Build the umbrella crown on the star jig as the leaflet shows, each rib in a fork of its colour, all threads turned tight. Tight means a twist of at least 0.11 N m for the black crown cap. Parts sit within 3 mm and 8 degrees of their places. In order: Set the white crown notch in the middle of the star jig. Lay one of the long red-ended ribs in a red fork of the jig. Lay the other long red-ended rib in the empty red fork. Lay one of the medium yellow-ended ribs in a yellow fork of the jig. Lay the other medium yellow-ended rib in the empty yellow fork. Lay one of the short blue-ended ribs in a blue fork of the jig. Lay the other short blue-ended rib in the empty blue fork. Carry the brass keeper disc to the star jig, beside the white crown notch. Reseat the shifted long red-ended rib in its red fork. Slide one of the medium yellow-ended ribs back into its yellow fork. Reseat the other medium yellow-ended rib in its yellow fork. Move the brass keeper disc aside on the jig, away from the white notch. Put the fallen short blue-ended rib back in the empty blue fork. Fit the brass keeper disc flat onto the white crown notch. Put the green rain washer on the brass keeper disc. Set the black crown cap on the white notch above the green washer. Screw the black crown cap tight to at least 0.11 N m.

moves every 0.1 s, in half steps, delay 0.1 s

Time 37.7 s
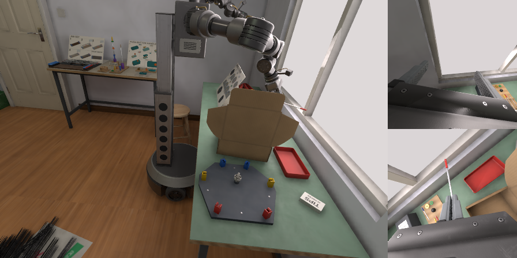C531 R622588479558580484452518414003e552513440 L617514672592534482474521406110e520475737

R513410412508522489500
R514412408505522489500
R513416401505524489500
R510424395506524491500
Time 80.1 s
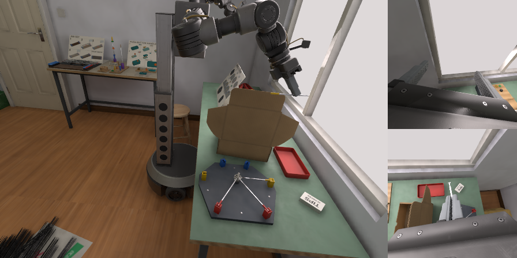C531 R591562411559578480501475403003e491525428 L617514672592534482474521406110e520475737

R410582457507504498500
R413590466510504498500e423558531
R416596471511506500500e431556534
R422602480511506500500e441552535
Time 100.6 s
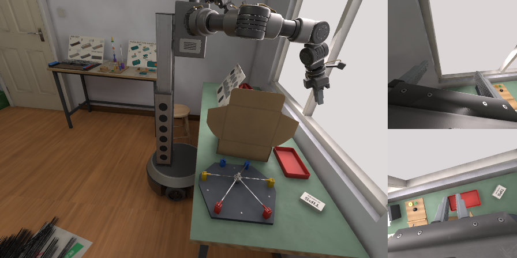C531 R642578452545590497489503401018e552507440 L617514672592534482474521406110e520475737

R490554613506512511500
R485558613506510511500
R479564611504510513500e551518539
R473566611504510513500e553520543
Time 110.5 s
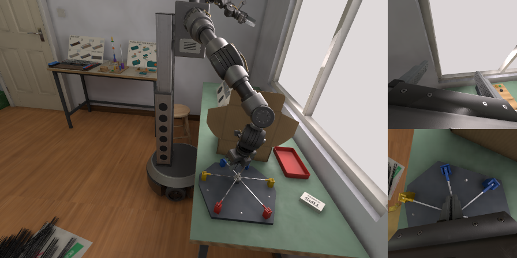C531 R552646409488596524590501544003e533539435 L617514672592534482474521406110e520475737

R500512500
hold
R500500500
hold
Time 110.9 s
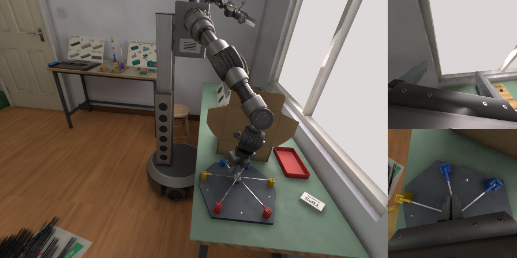C531 R552647409488596524590501544003e533541435 L617514672592534482474521406110e520475737

hold
hold
hold
hold
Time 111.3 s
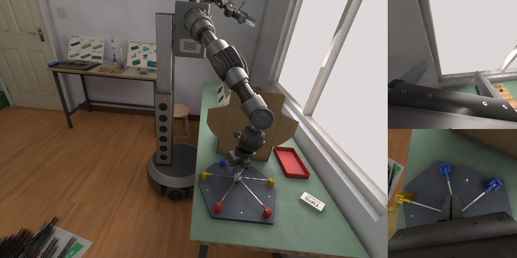C531 R552647409488596524590501543003e533541435 L617514672592534482474521406110e520475737

hold
R500500500500500500512
hold
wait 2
R500496500
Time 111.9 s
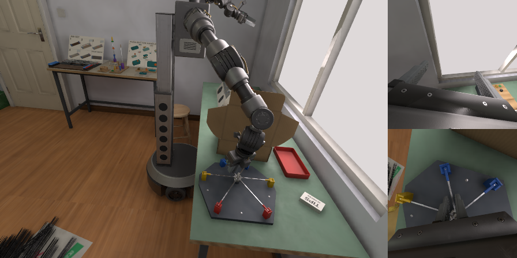C531 R552647409488596524590501544015e533541435 L617514672592534482474521406110e520475737

R500484500
R501466499
R508442500499496496500
R520424503498492490530
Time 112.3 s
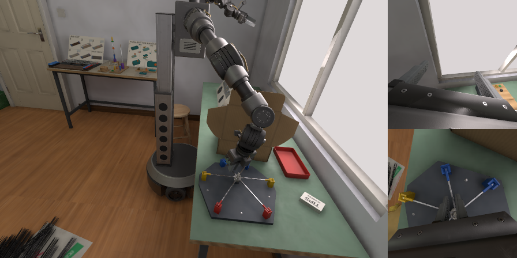C531 R552642409488596524590501544015e530535432 L617514672592534482474521406110e520475737

R538410504498486479500
R558402503495480470500
R574398499491472463500
R581398497488464461500
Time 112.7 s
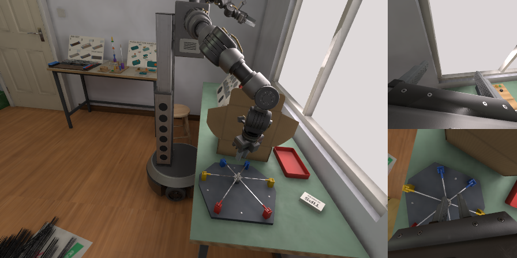C531 R562623409501598520583488554037e517521428 L617514672592534482474521406110e520475737

R585398493484456462500
R588398490478452462500
R589402489473448465500
R589404489470444468500
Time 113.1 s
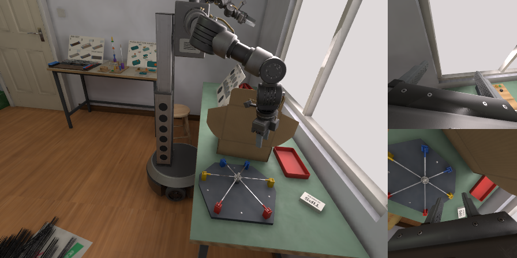C531 R579602408524597511556477580045e511515427 L617514672592534482474521406110e520475737

R590406493466440469500
R589412500463438472500
R589418509459436477500
R588424516457434481500
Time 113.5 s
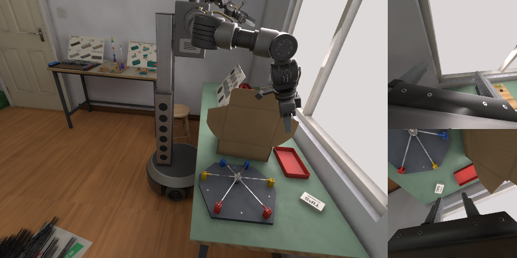C531 R598583407541591501512493599045e514514427 L617514672592534482474521406110e520475737

R585432524457434484500
R581440531456434485500
R577448544456434488500
R574454553456434491500e540490508
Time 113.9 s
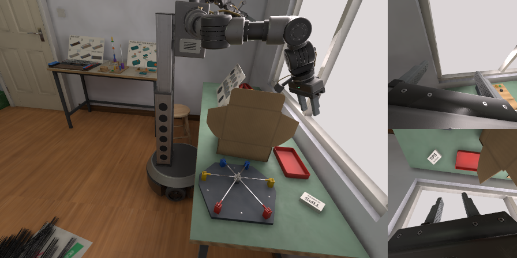C531 R616569412552585496465525590045e522514428 L617514672592534482474521406110e520475737

R567464563456434494500e541488509 Le501498501
R563472570455432495500e540492511
R556484580456430496500e541498512
R552490587458430498500e543496514
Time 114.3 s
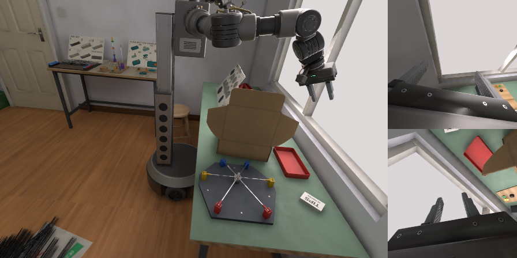C531 R630562426558582496431551551045e531512430 L617514672592534482474521406110e520475737

R545500594460428498500
R538510598462428499500
R528520600463428501500
R523526603465428499500
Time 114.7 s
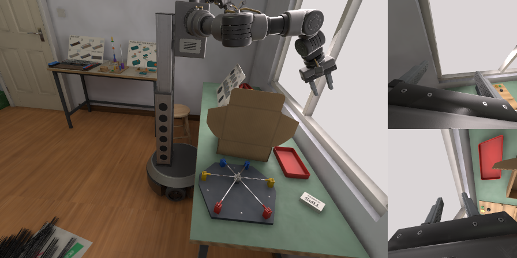C531 R639563446558581503419559494045e540512434 L617514672592534482474521406110e520475737

R516534604467428496500
R509542606470428496500
R503550606470428496500
R502556607472428495500e537510519
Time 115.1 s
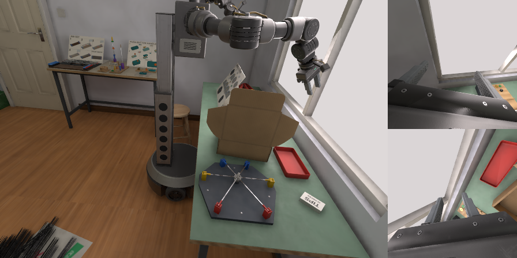C531 R642570468555582514437552442045e548514437 L617514672592534482474521406110e520475737

R499564608474428492500
R494568606476428490500
R493578605477428489500
R493582602480430486500
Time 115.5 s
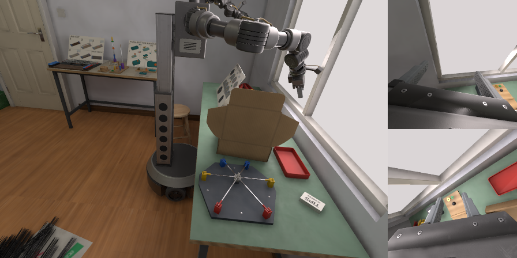C531 R641584490550583525480539410045e556519442 L617514672592534482474521406110e520475737

R494588601480432483500
R499590596481436482500
R503590592484442482500
R511592589487446479500e545552552
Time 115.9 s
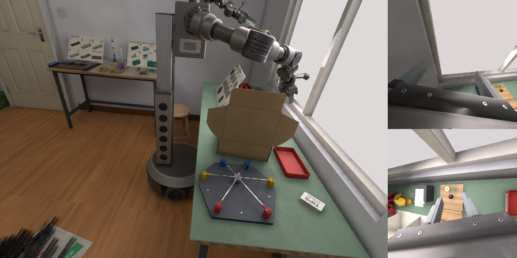C531 R641603511544582536528526408045e565529451 L617514672592534482474521406110e520475737

R521592585487452479500e548550560
R532592579488460478500
R545588574488468478500
R550586569490476479500
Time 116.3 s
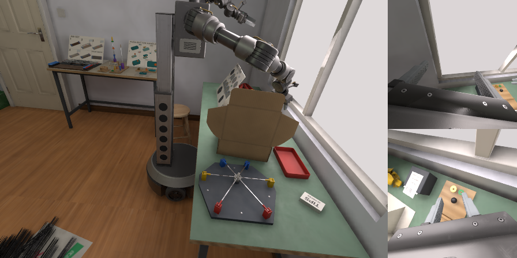C531 R646622528543579543560511421045e575541465 L617514672592534482474521406110e520475737

R547582554494484483500
R537576536496490487500
R520558517
R507536504
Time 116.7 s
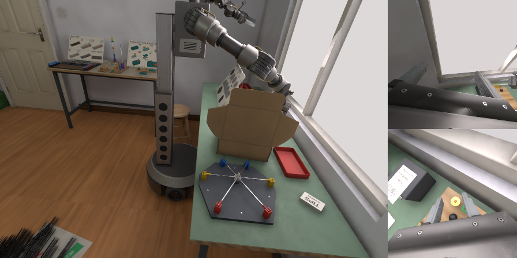C531 R655639539545577545570501429045e580552479 L617514672592534482474521406110e520475737

R500516497
R501504499
R501500499499500499500
hold
